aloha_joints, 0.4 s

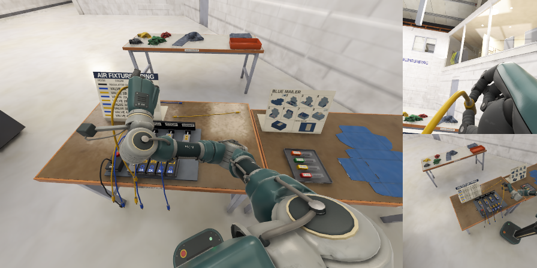R joints 48 14 -58 123 -48 -93 78, 562 6 1330, 94 1 -34, 31 -43 85, 2, tips 17 35 107, 19 59 108, 7 43 67, -10 40 59, -20 36 57. Torso joints 847. Base. Head -23 50. Camera 124 -32 1563, 59 -25 -77, -39 -92 0
[0.833, 0.249, -1.019, 2.155, -0.842, -1.615, 1.369, 0.02, 0.017, 0.035, 0.107, 0.019, 0.059, 0.108, 0.007, 0.043, 0.067, -0.010, 0.040, 0.059, -0.020, 0.036, 0.057, 0.847, 0.000, 0.000, 0.000, -0.398, 0.880]

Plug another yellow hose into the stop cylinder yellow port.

[0.825, 0.254, -1.019, 2.162, -0.836, -1.608, 1.375, 0.00, 0.021, 0.057, 0.091, 0.023, 0.037, 0.092, 0.007, 0.043, 0.067, -0.010, 0.040, 0.059, -0.019, 0.037, 0.057, 0.847, 0.000, 0.000, 0.000, -0.397, 0.878]
